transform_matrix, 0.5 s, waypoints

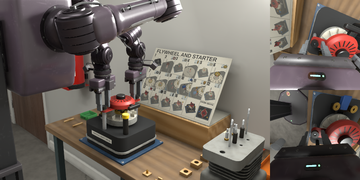R 325 -3 202, 0 0 -100, 98 22 0, 40. L 511 -4 202, 0 0 -100, -98 -22 0, 41. Base. Camera -332 -818 598, 68 66 -30, 70 -72 0
right matrix: -0.220 0.975 0.000 0.325 0.975 0.220 0.002 -0.003 0.002 0.000 -1.000 0.202; gripper: 0.040
left matrix: 0.221 -0.975 0.002 0.511 -0.975 -0.221 0.001 -0.004 -0.001 -0.002 -1.000 0.202; gripper: 0.041
base: 0.000 0.000 0.000

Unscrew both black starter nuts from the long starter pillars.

right matrix: 0.744 0.669 0.000 0.324 0.669 -0.744 0.002 -0.002 0.002 -0.002 -1.000 0.202; gripper: 0.013
left matrix: -0.738 -0.675 0.001 0.512 -0.675 0.738 0.000 -0.004 0.000 -0.001 -1.000 0.202; gripper: 0.014
base: 0.000 0.001 0.000
